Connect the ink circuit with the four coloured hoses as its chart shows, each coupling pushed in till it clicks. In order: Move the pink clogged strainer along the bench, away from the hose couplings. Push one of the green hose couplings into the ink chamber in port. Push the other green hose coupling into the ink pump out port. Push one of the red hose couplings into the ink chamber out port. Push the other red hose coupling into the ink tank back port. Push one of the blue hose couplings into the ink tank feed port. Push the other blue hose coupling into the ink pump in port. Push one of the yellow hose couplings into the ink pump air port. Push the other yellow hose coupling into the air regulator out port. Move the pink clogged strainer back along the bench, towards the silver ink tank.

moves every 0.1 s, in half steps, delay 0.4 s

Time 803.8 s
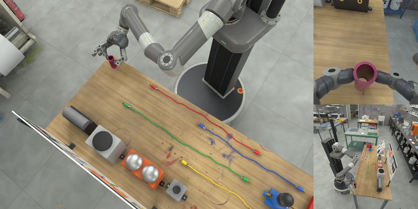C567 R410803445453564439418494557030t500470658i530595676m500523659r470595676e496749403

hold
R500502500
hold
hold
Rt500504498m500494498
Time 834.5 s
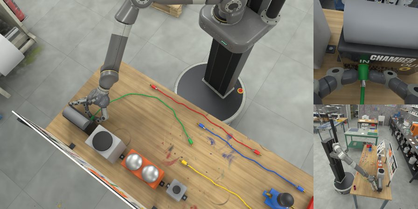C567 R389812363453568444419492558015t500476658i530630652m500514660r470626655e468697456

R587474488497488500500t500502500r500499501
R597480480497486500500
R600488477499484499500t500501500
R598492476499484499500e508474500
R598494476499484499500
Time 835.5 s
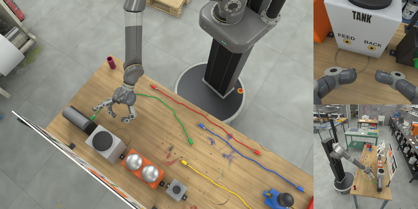C567 R430802356465567434409492541030t500473658i530625657m500526660r470625657e472678460

R597506475501478499500
R598510473501476499500
R597510475504476498500
R598510476506476500500
R598510476504474501500
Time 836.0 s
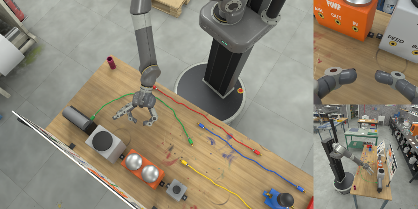C567 R457802349478567429403493524030t500473658i530625657m500525660r470625657e473676457

R597510475504474501500
R595512476507474501500
R595512476506474503500
R592512476506476503500
R584510479506478503500
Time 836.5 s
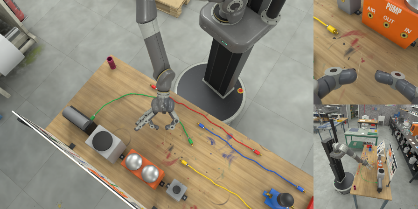C567 R485805342494569428400492500030t500473658i530625657m500525660r470625657e475675447

R567506483504482504500
R549504488503486503500
R525502493
R506502500
hold
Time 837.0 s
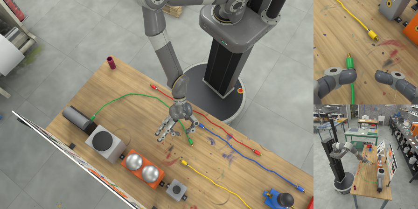C567 R510808336508573432403489477030t500473658i530625657m500525660r470625657e480674431

hold
R504514493500498500500
R507530487500496500500e498528479
R505542486500496500500
R504546490500496500500
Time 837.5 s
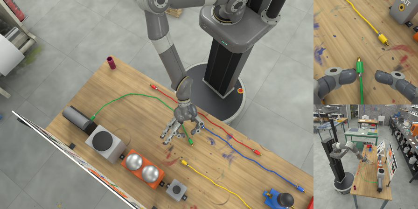C567 R515809335510574433404489473030t500473658i530625657m500525660r470625657e482674426

R503538494
R501526499
R500520500
R500514500
R500508500
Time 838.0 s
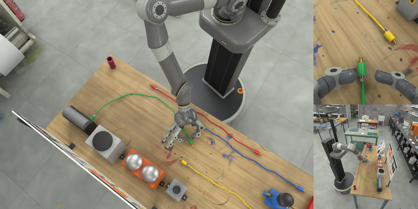C567 R516819332513574434405489470030t500473658i530625657m500525660r470624657e480682422

hold
hold
Rt500503501m500495500
hold
Rt500503501m500495500
Rt500503501m500495500
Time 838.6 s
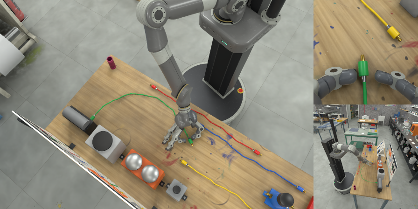C567 R517822332513574434405489470029t500473657i530625657m500525660r470625657e479687421

Rm500495500
Rt500503501m500495500
Rt500503500m500495500
Rt500504500m500495500
Rt500502499m500495497r500499501
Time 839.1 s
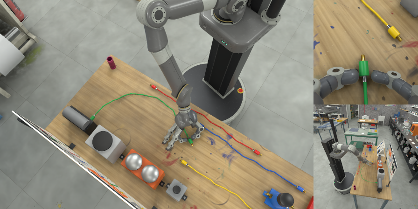C567 R517822332513574434405489470019t500477657i530625657m500519660r470625657e480687421

Rt500509495i500497503m500484490r500496504
Rt500515491i500493506m500475482r500493506
Rt500518489i500491508m500473481r500493506
Rt500519489i500492506m500471481r500492506
Rt500520488i500492506r500492506
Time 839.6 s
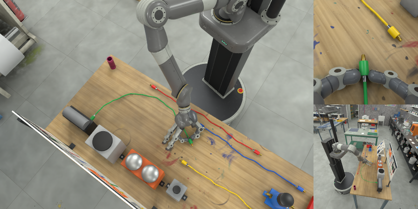C567 R517822332513574434405489470012t500479657i530625657m500514660r470624657e480687421

Ri500494504m500471480
Ri500498501r500492506
hold
Ri500507495r500510492
Ri500507495r500512489
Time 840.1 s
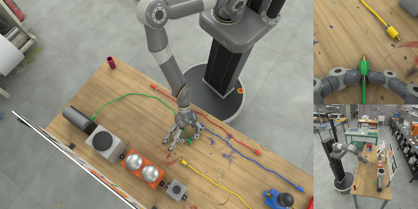C567 R516822332512574434405488470010t500480658i530609669m500513660r470620661e480686420

Ri500507495r500513488
Ri500507495r500504496
Rr500499501
Ri500507495r500496504
Ri500507495r500496504
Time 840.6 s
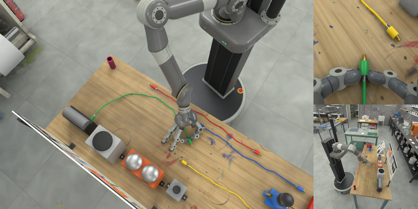C567 R516822332512574434405488470010t500480658i530606672m500513660r470628653e480686420

hold
hold
hold
R496486499501504499500
R488466495501508499500
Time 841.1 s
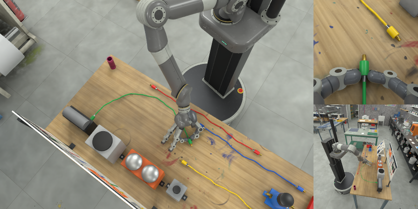C567 R516822332512574434405489470010t500480658i530610669m500513660r470628654e479687421

R473456488503516497500
R460460485504526496500
R447470478504532496500
R437480474504534496500
R428486475503534497500
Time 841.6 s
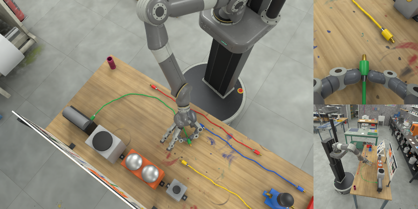C567 R514817331510574434404490474010t500480658i530611668m500513660r470627654e480683422

R422488475501536499500
R435492476500536500500
R450498481500534503500
R463500485500534506500
R467500486500536506500
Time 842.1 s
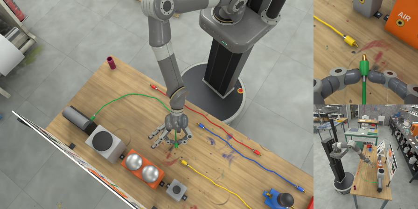C567 R497811325493576436400495505010t500480658i530611668m500513660r470627654e486673418

R467502486500536506500
R464504483500536506500
R464504480502534504500
R465504479502530504500
R469502477500522503500
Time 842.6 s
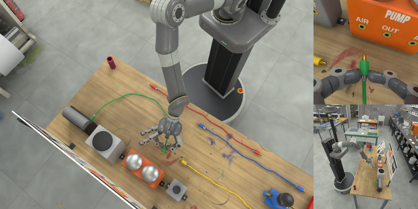C567 R484810320471576442408494538010t500480658i530611668m500513660r470627654e494671408

R475502477500514503500
R485500486
hold
hold
hold
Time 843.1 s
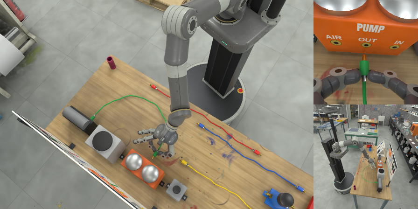C567 R474811315456575451420492560010t500480658i530612668m500513660r470627654e504673397

R499502499
R496502496501500499500
R494500492
R491498489
R491500489
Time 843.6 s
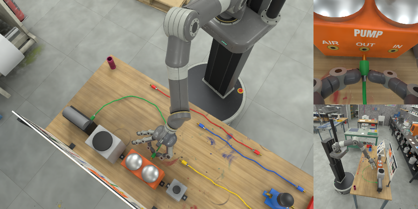C567 R472811313454575452422491562010t500480658i530612668m500513660r470627654e506673395

R491500489
R493500490
R494500492
hold
hold
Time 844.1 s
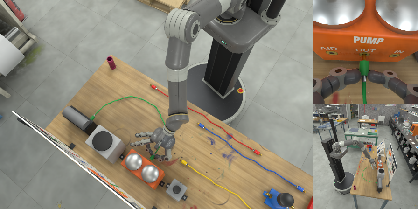C567 R470812311454575453422491562010t500480658i530612668m500513660r470627654e506674394

R493498490
R489498485
R488500484
R486498482
R484498479
R484500479
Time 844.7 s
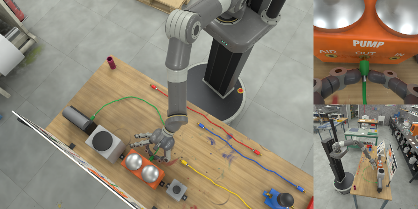C567 R470812310454575453422491562010t500480658i530612668m500513660r470627654e507675393

R486500482
hold
hold
R494498492t500510495i500504497m500483491
R499498499t500500501i500501500m500499500
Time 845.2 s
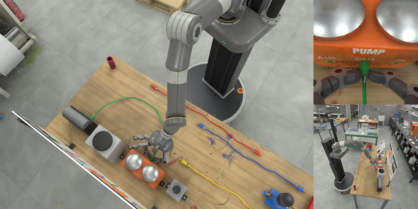C567 R468812308455576453422492562010t500480658i530612668m500514660r470627654e508676392

R500498500t500498500m500501500
R500496503t500497500i500499501m500503500
R505486513500502500500t500496499i500499501m500504500
R510474525499508501500t500493500i500503498m500509500
R513470545494516503500i500508494m500509500r500498501
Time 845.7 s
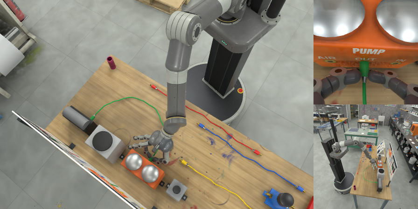C567 R468812308454575453422491561010t500480658i530613667m500513660r470627654e507676392

R515474560490524505500t500497500r500498502
R513482566490530507500i500506495
R510492569492534509500i500505496
R510496569493536507500i500505496r500499501
R510500569495536506500i500505496
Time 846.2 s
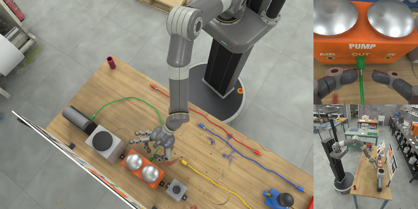C567 R470807313451574454426492566026t500473658i530615665m500522660r470626655e508670395

R509502570496536507500i500503497
R507502572497536506500
R506502571500536503500
R505504572503536500500i500501499
R505504572503538497500
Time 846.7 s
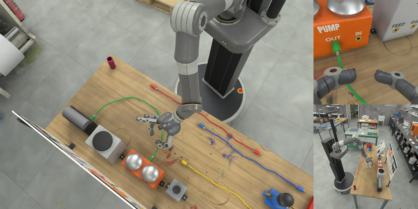C567 R473804332434567466450495586030t500472657i530622659m500525660r470625656e512666394

R503504571503538497500
R503506571503536497500
R505506572503536497500e496498504
R503506571503536494500
R502506569503536494500
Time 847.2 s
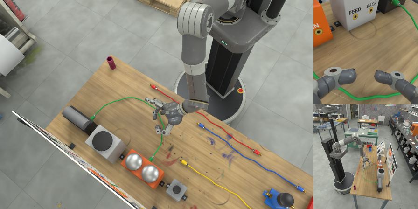C567 R474804351426566487478495597030t500472658i530624657m500525660r470625657e517665392

R502506569503538494500
R503506568503536494500
R503506568501536496500
R503506568501536496500
R501506566503536494500e474502517
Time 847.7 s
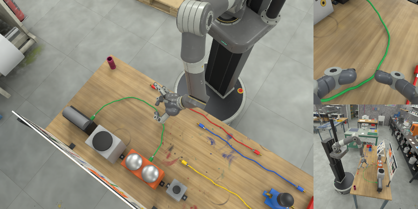C567 R475806373429569515514494599030t500472658i530624657m500525660r470625657e516664393

R501506566503536494500e471502520
R501506564501534496500e474502520
R501506558500530497500
R501504547500524497500
R500502533500518497500
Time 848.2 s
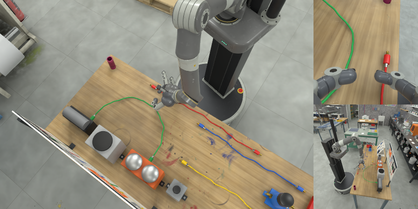C567 R476807390440572535543492590030t500472658i530624657m500525660r470625657e512664397

R501500517500510497500
hold
R500500500
hold
R499502501
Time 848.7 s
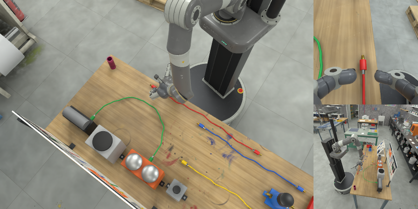C567 R477809406455574551567490574030t500472658i530624657m500525660r470625657e506664401

R493514507
R488530510500502500500
R486542512
R489546512
R495538509500500500500
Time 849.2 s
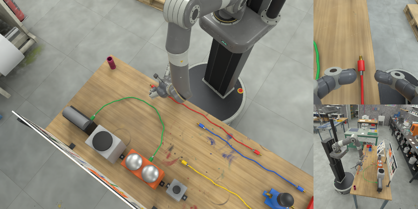C567 R477809407457574551568489573030t500472658i530624657m500525660r470625657e506664402

R497528503
R500520500
R500514500
R500508500
Rt500500501
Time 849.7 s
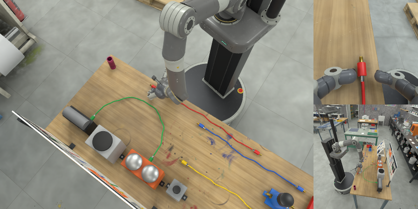C567 R474819410457574552569489572030t500472658i530624657m500525660r470625657e502673399

hold
hold
Rt500504501m500495499
Rm500495500
Rm500495500
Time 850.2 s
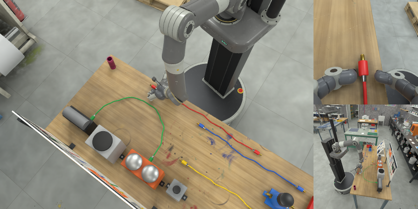C567 R473822410457574552569490572029t500473657i530624657m500525660r470625657e502675397

Rt500503501m500495500
Rm500495500
Rt500503501m500495500
Rt500503501m500495500
Rt500504501m500495500
Rt500502499i500499501m500495497r500499501
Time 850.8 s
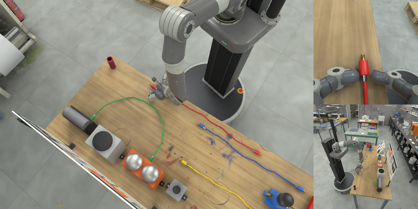C567 R473822410457574552569490572020t500477657i530624657m500520660r470625657e502675397

Rt500509494i500494505m500484489r500494505
Rt500516490i500493506m500474481r500493506
Rt500518489i500492506m500472481r500493506
Rt500519489i500492506m500471481r500492506
Rt500520488i500492506m500471480r500492506
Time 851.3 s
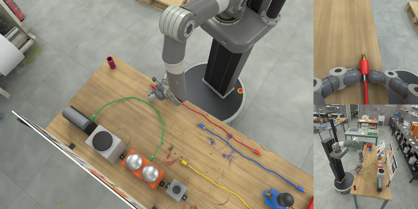C567 R473822409457574552569490572012t500480658i530624657m500514661r470625657e502675397

Ri500492505r500492506
Ri500492505r500492505
Ri500492505r500492505
Ri500515489r500513490
hold
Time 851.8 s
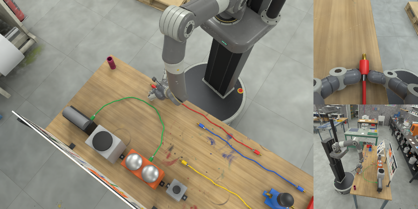C567 R474822410457574552569490572010t500480658i530613666m500513660r470613666e502675397

Ri500517487r500515488
Ri500509492r500509492
hold
Ri500502498
hold
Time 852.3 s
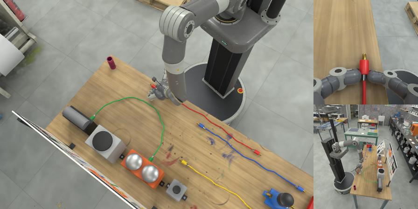C567 R474822409457574552569490572010t500480658i530617663m500513660r470617663e502675397

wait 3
R497484503e498486511
R492462506500498500500e500466521
R476438511501490501500e506444529
R464422516503484503500e510434539
R449420521502480504500
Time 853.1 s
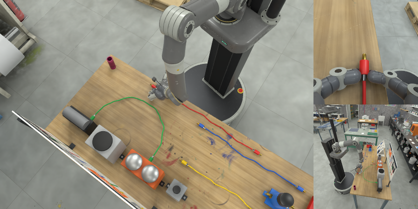C567 R474822409457574552569490572010t500480658i530626655m500513660r470626656e502675397

R436424525503476506500
R428430529503474506500
R423436530502472507500
R419438529502470507500e500454559
R416442526502468507500e497460562
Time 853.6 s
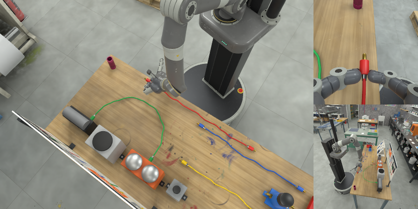C567 R465805413450573547560490579010t500480658i530626655m500513660r470626656e504660407

R412446525502468507500e498466561
R412448522500468508500e499470564
R410452518499468507500
R407454515497468506500
R403456508497468506500
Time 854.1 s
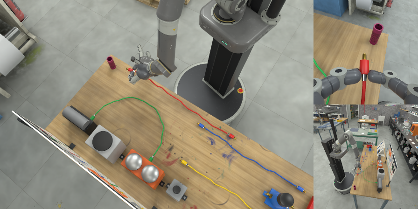C567 R443787420435569532536491593010t500480658i530626655m500513660r470626656e505646423

R401460501497468506500
R400468490499468504500
R400476482497468503500
R400488473497468500500
R402502465499468499500
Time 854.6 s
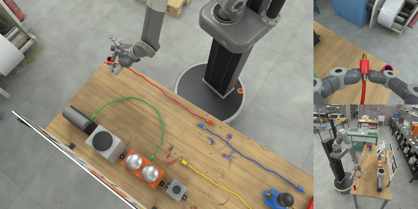C567 R417774424424564511508492599010t500480658i530626655m500513660r470626656e503639440

R409522454500466497500
R419540450500466494500
R434560450501466493500
R453574451504464493500
R472582447504464493500
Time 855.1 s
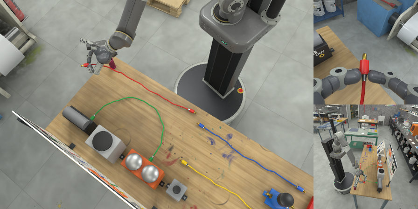C567 R390769418424564488478492597010t500480658i530626655m500513660r470626656e495645451

R488586445504466493500
R503588440503466494500
R514586437503466494500
R521578438503470494500
R521566438503476494500
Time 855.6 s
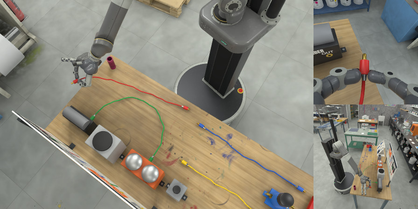C567 R374786404436569467447491584010t500480658i530626655m500513660r470626656e478666460

R513548447501484496500
R505530459501490499500
R502512477500494500500
hold
hold
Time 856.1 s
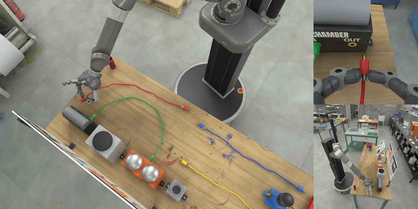C567 R378808387451574454425491565010t500480658i530626655m500513660r470626656e469689463

hold
R498500496
R495502493501498499500
R494500492
R494500489
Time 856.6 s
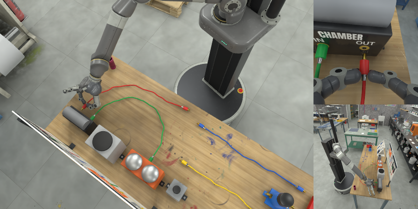C567 R378811382454575452421491561010t500480658i530626655m500513660r470626656e468694461

R494500486
R492500488
R493500490
R494500492
hold
